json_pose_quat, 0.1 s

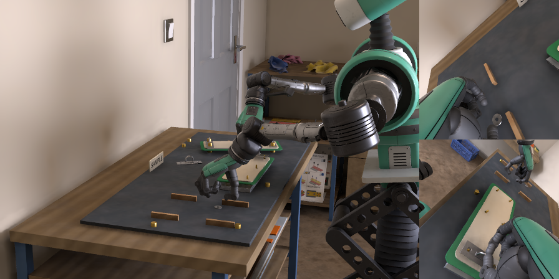R 408 -103 65, -1 -3 -100, 1 100 -3, 0, tips 19 38 106, 19 50 108, 7 45 63, -10 43 56, -22 42 51. L 417 274 31, 0 0 -100, -100 0 0, 20, tips 17 -22 106, 17 -72 107, 7 -43 74, -10 -40 66, -21 -39 60. Base. Camera -4 1742 600, 28 -92 -26, -96 -29 1
{"right": {"position": [0.408, -0.103, 0.065], "rotation": [0.004, -0.005, -1.000, 0.017], "gripper": 0.000, "thumb": [0.019, 0.038, 0.106], "index": [0.019, 0.050, 0.108], "middle": [0.007, 0.045, 0.063], "ring": [-0.010, 0.043, 0.056], "little": [-0.022, 0.042, 0.051]}, "left": {"position": [0.417, 0.274, 0.031], "rotation": [0.002, -0.707, 0.707, -0.001], "gripper": 0.020, "thumb": [0.017, -0.022, 0.106], "index": [0.017, -0.072, 0.107], "middle": [0.007, -0.043, 0.074], "ring": [-0.010, -0.040, 0.066], "little": [-0.021, -0.039, 0.060]}, "base": [0.000, 0.000, 0.000]}

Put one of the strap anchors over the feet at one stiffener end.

{"right": {"position": [0.409, -0.102, 0.060], "thumb": [0.019, 0.048, 0.101], "index": [0.021, 0.040, 0.101], "ring": [-0.011, 0.043, 0.056]}, "left": {"index": [0.017, -0.071, 0.107], "ring": [-0.010, -0.041, 0.066]}}
